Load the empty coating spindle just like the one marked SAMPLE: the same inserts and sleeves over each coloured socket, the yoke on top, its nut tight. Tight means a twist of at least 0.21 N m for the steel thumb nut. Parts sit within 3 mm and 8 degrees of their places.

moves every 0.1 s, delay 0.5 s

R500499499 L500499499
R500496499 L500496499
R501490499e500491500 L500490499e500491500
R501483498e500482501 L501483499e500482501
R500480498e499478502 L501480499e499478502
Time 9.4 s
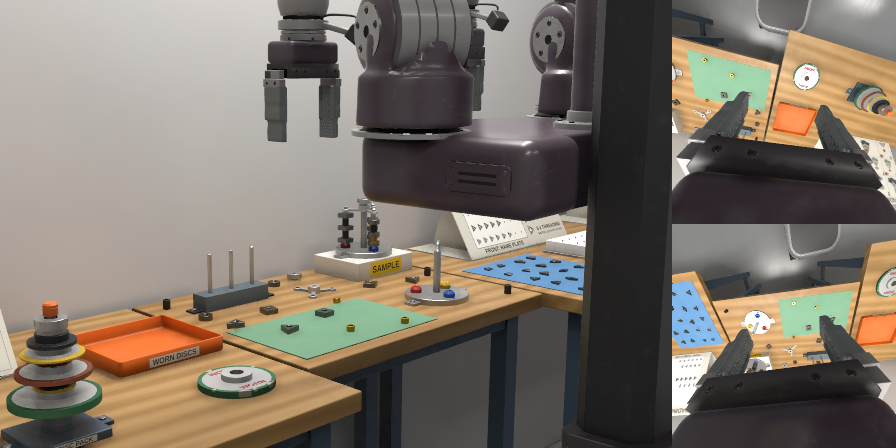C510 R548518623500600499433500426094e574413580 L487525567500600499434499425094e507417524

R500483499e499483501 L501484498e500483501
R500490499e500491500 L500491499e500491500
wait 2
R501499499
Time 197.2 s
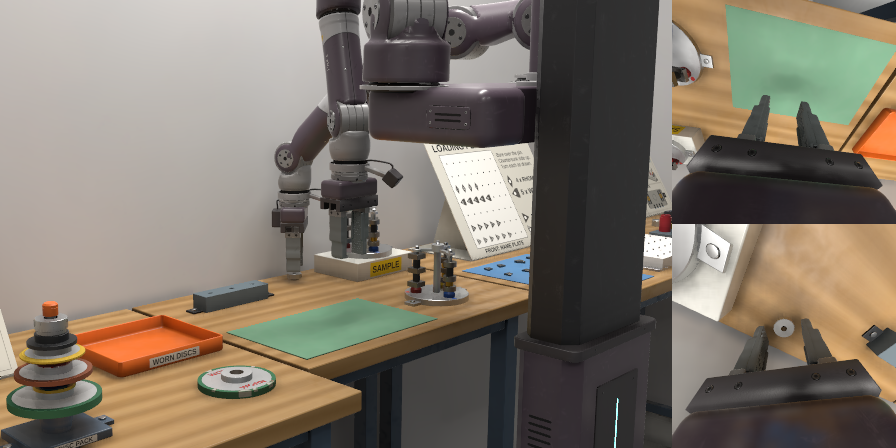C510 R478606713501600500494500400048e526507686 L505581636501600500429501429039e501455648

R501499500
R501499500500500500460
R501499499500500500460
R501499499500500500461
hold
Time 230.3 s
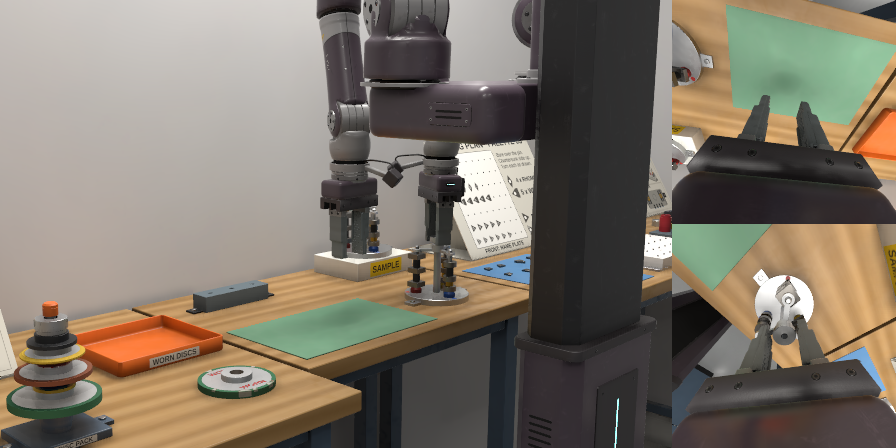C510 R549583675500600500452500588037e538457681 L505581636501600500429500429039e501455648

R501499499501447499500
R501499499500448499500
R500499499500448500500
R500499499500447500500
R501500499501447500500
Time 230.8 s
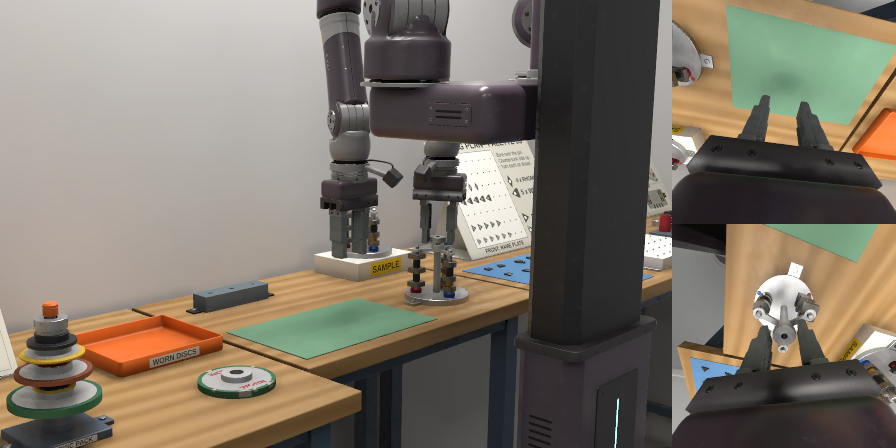C510 R549583675499600500401499511037e539457681 L505581636501600500429500429039e501455648

R501500500501448500500
R500499499500448500500
R500499499500447500500
R501499499501447500500
R501499500501448500500
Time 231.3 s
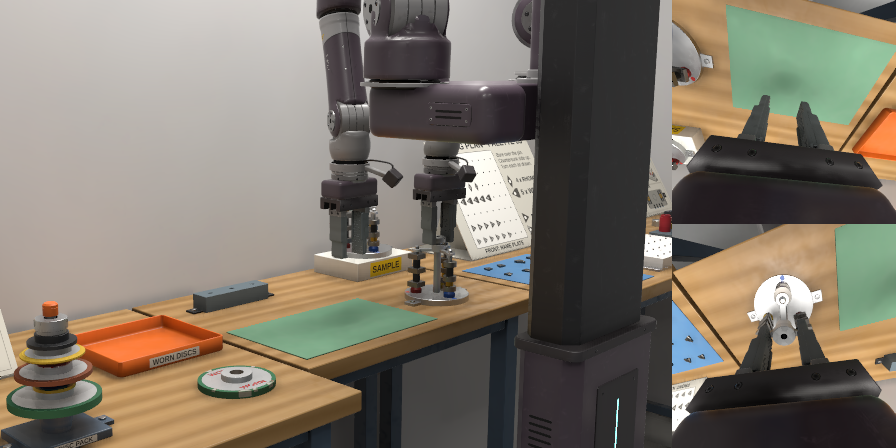C510 R549583675500600500435500424037e539457681 L505581636501600500429500429039e501455648

R501499499501448500500
R500500499501447500500
R500500499501447499500
R501499499500448499500
R501499499500448500500
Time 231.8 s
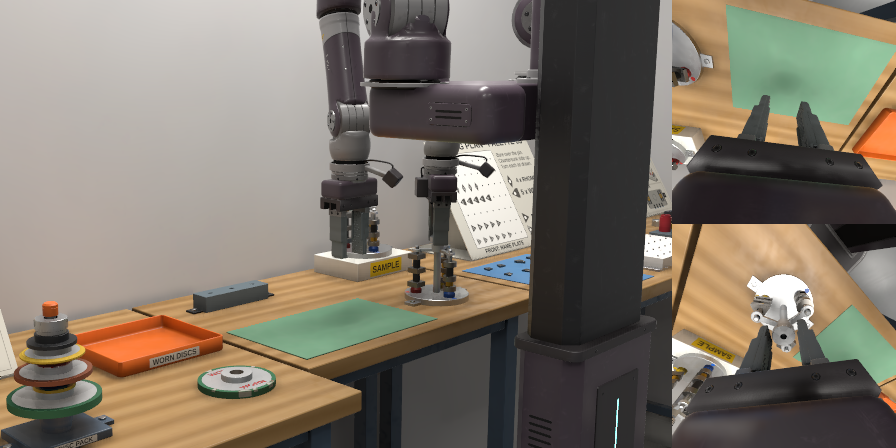C510 R549583675500600500534500406037e539457681 L505581636501600500429500429039e501455648

R500499500500447501500
R500499500501449500500
R501499499501458500500
R501500499500470500500
R501500499500484500500
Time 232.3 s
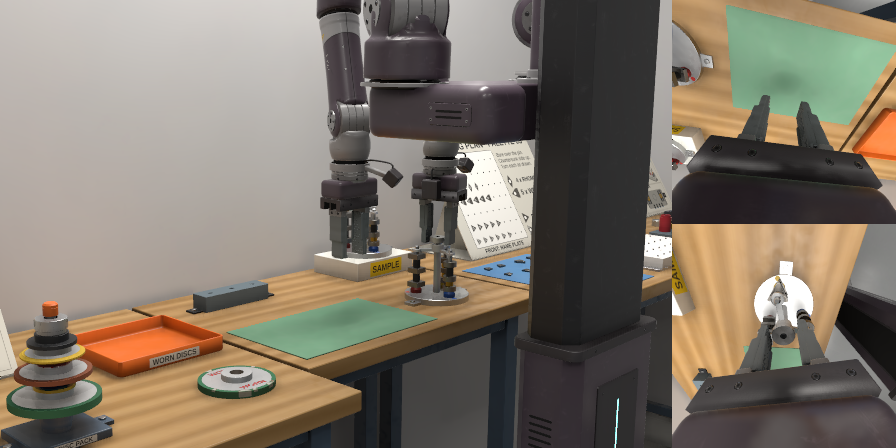C510 R549583675500600500597500474037e539457681 L505581636501600500429501429039e501455648

R500499499500494500500
R500499499
R500499499500500500463
hold
hold
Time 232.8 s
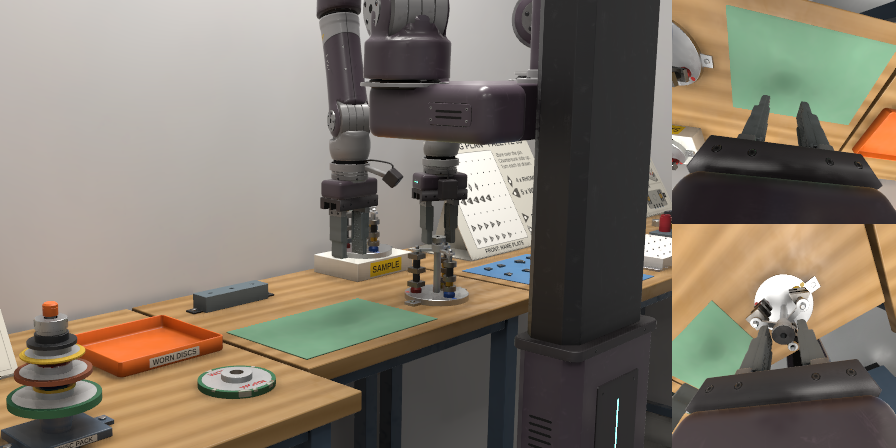C510 R549583675500600500593500538037e539457681 L505581636501600500429501429039e501455648

hold
hold
hold
R501499499500511500500
R501499499500524500500
